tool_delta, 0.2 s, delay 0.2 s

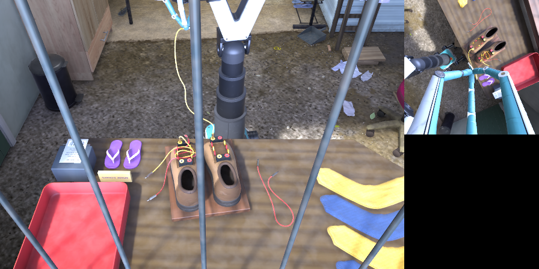R -55 518 934, 13 99 -7, -84 8 -53, 1, tips 0 -5 199, 8 5 199, -6 2 199. Base. Camera 1835, -1 72 69, 100 2 0

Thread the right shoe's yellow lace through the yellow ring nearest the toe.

R493508495502504503499t500506498i491495497m507497497 B500500500
